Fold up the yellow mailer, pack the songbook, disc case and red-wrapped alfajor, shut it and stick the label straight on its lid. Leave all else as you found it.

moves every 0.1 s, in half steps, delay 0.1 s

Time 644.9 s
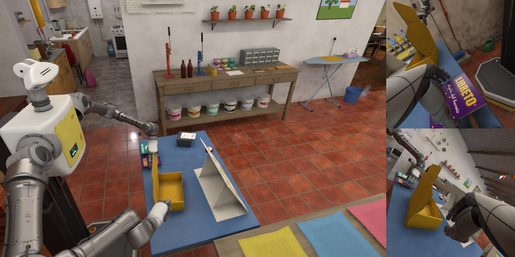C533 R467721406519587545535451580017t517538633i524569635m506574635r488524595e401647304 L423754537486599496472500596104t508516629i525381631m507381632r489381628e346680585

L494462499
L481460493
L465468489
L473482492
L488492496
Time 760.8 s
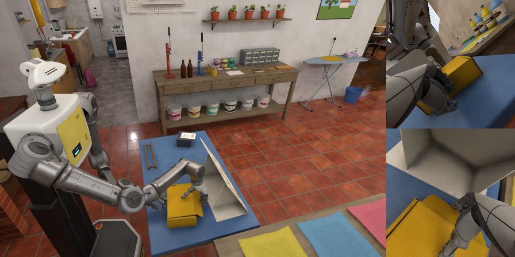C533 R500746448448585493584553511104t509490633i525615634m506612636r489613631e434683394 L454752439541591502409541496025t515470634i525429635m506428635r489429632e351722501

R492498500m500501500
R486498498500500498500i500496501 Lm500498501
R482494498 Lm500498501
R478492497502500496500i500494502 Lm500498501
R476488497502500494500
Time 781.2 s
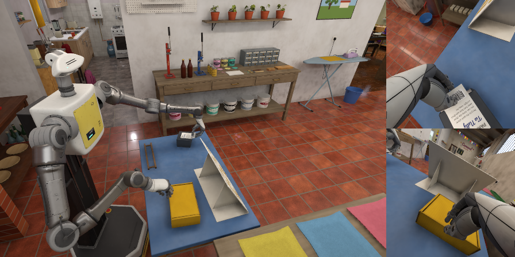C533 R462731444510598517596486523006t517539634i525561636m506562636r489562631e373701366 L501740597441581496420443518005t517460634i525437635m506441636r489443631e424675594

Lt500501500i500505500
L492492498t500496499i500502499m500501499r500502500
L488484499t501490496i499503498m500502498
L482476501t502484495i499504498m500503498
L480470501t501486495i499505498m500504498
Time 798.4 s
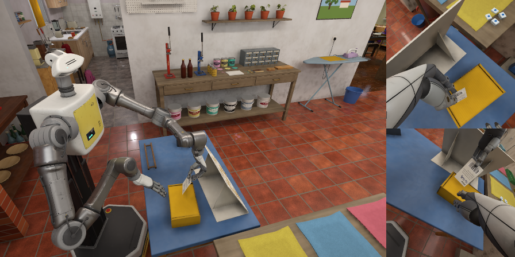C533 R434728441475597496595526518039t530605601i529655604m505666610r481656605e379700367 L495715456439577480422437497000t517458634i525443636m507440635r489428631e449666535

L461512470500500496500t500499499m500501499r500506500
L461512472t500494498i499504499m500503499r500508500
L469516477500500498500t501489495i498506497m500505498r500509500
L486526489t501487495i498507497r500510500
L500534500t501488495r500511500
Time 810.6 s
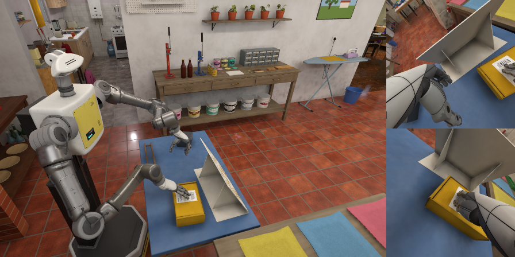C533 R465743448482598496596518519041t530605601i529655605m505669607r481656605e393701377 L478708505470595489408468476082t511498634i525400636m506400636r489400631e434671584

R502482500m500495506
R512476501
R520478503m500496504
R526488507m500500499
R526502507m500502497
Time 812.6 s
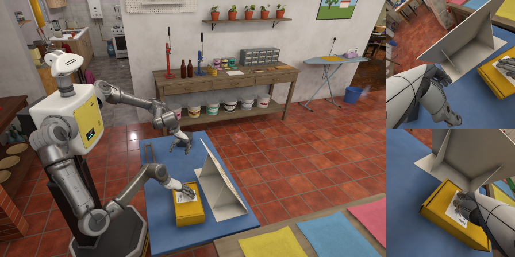C533 R472742449482598496596518519040t530605601i529655605m505668608r481656605e399699380 L478708505470595489408468476082t511498634i525400636m506400636r489400631e434671584

R490436496m500494506
R487424485m500501499
R487422471m500504495
R488426446e506462454
R489436428m500502497
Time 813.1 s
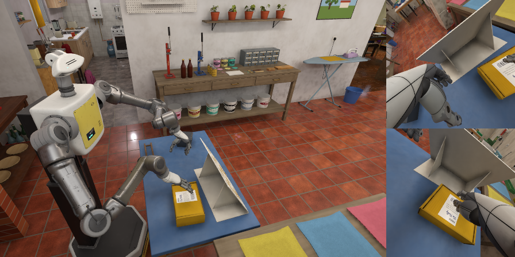C533 R470727446480598496596520519038t530605601i529655605m505664613r481656605e402695376 L478708505470595489408468476082t511498634i525400636m506400636r489400631e434671584

R490446412m500501499
R490452404
R488452400
R488454402
R490454402
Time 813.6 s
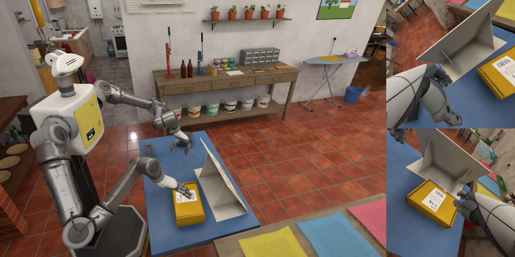C533 R467711421480598496596520519039t530605601i529655605m505665610r481656605e393681355 L478708505470595489408468476082t511498634i525400636m506400636r489400631e434671584

R490458408
R494472442
hold
R498498502
hold
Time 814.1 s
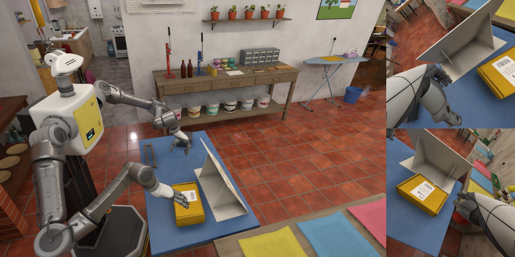C533 R466705405480598496596521519039t530605601i529655605m505665610r481656605e387674347 L478708504470595489408468476082t511498634i525400636m506400636r489400631e434671584

hold
hold
hold
hold
hold
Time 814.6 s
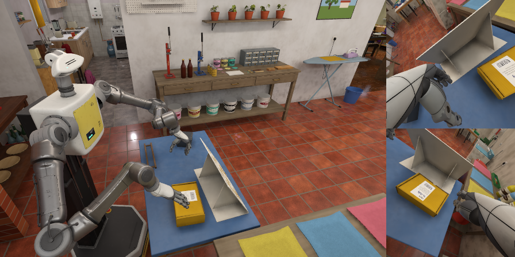C533 R466705405479598496596521519039t530605601i529655605m505665610r481656605e387675347 L478708504470595489408468476082t511498634i525400636m506400636r489400631e434671584

hold
hold
hold
hold
hold
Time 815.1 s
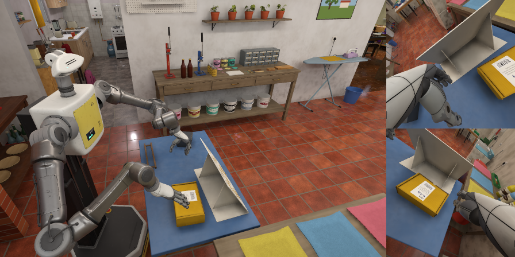C533 R466705405479598496596521519039t530605601i529655605m505665610r481656605e387675347 L478708504470595489408468476082t511498634i525400636m506400636r489400631e434671584

hold
hold
hold
hold
hold
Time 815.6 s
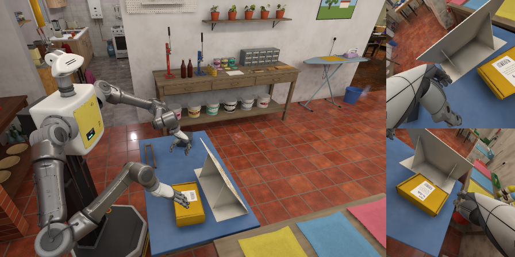C533 R466705405479598496596521519039t530605601i529655605m505665610r481656605e387675347 L478708504470595489408468476082t511498634i525400636m506400636r489400631e434671584

done
